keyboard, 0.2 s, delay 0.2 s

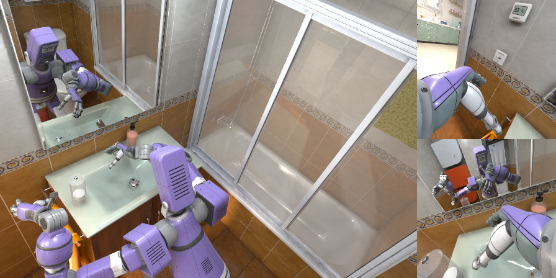R -294 1106 942, -69 65 -32, -42 0 91, 92, tips 15 -6 124, 21 100 126, 4 101 125, -13 101 122. L -500 1051 622, -21 62 76, 96 0 27, 96, tips 15 12 123, 21 -106 124, 4 -106 125, -13 -107 122. Camera 2209, 14 67 73, 98 -20 0

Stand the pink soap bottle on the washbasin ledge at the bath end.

R> d26 f1 w39 e7
